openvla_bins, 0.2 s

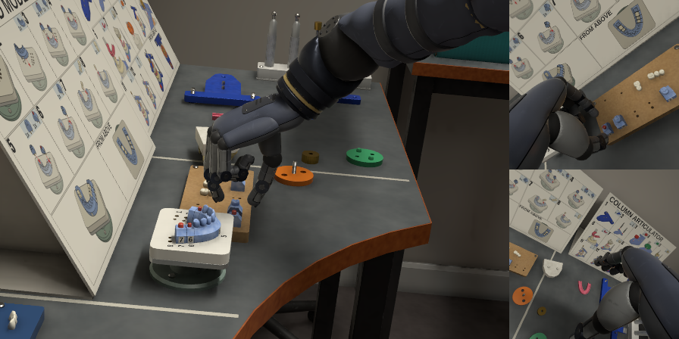R 114 -296 1146, -9 92 39, -98 -15 13, 96, tips 15 -12 123, 21 106 124, 4 106 125, -13 107 122, -28 104 102. L -22 28 1004, -11 91 39, 99 12 2, 15, tips 15 -26 124, 15 -68 126, 6 -44 74, -10 -40 66, -21 -39 60. Camera 472, 9 -92 -39

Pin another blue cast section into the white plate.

128 128 128 128 128 128 255 128 128 128 128 128 128 128 128 128 128 128 128 128 128 128 127 133 130 128 128 128 39 128 128 128 128 128 128 128 128 128 128 128 128 128 128 128
